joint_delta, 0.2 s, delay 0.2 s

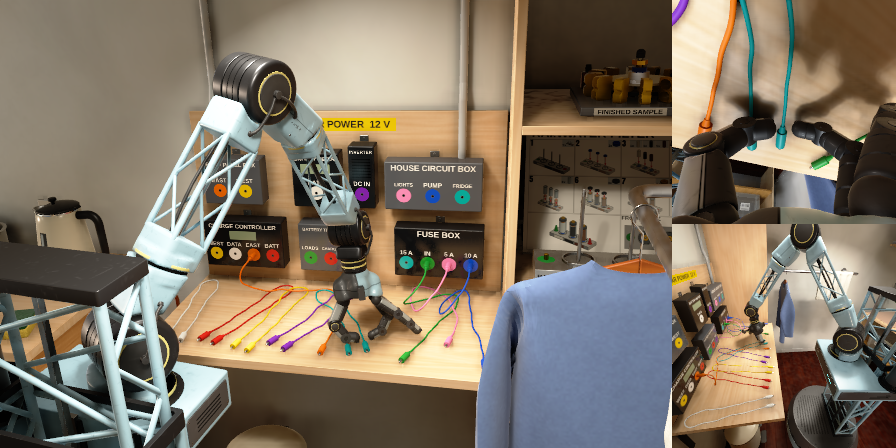R joints 33 32 13 117 -27 37 60, 563 -260 11, -9 -13 -99, 50 -86 7, 18, tips 0 -22 158, 30 122 159, 0 20 160, -30 125 157. Torso joints 460. Base. Camera -755 -720 836, 87 34 -35, 35 -94 -5

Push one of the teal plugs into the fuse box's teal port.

R497508495503496486504499t500501500i500504496m500498500r500500500
